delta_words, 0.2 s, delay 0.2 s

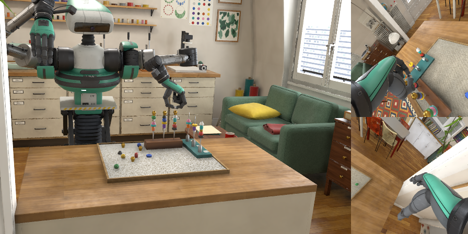R -437 139 1276, 0 100 0, 30 0 -95, 96, tips 15 -12 123, 21 106 124, 4 106 125, -13 107 122, -28 104 102. L 17 366 1557, 0 100 0, -100 0 3, 2, tips 18 -34 106, 18 -57 108, 7 -44 64, -10 -42 57, -22 -41 52. Base. Camera 563, 1 25 97, 100 -5 0

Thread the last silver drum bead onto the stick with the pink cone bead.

R right 0 tipaway 0 L right 53 down 8 away 64 ccw 3 close 2t500497499i501503499m500500500r500500500l500500500
